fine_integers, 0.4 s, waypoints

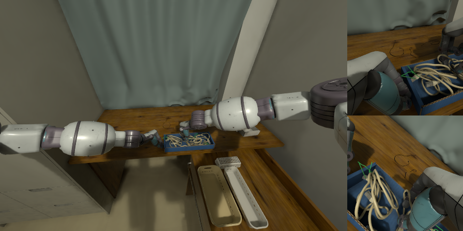R 746 -77 150, -5 -1 -100, 94 32 -5, 7, tips 22 40 153, 23 80 155, 9 54 87. L 697 86 134, 1 -50 -86, -100 -1 0, 0, tips 20 -45 153, 27 -61 154, 9 -54 86. Base. Head 0 36. Camera 174 0 750, 81 0 -58, 0 -100 0
74637,-7674,15039,-18073,-25284,581,696,2170,3964,15266,2341,7966,15468,886,5433,8743,69698,8578,13363,19389,-19132,5278,0,2025,-4523,15254,2666,-6136,15416,869,-5402,8576,0,0,0,17,6205

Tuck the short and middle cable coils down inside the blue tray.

74646,-8016,18530,-18184,-25190,779,1361,2096,3424,15297,2259,8220,15487,832,5424,9336,69716,8593,13527,19390,-19131,5274,0,2046,-4746,15109,2688,-6537,15518,865,-5401,8649,7,6,4,17,6198
